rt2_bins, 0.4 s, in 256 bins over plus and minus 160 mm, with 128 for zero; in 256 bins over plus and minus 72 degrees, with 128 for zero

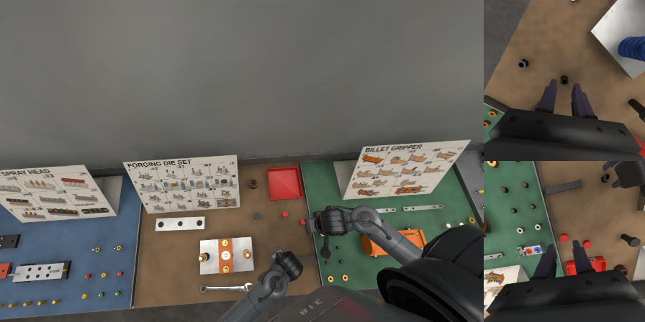R 133 -291 147, 0 0 -100, 42 91 0, 33. L 84 -124 53, 0 0 -100, 100 10 0, 31. Base. Head -29 69. Camera 209 -27 995, 32 -17 -93, -48 -88 0

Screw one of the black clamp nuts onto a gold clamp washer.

0 128 128 128 128 128 128 165 128 128 123 128 128 134 172 128 128 128 128 128
